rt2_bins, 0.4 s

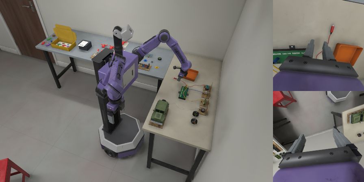R 354 -476 1262, 0 0 -100, 0 100 0, 94. L 435 445 861, -21 14 -97, -2 99 15, 31. Base. Camera 785 -1008 2134, -35 61 -71, 87 50 0

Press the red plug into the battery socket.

0 128 128 128 128 128 128 0 116 150 122 120 182 124 172 128 128 128
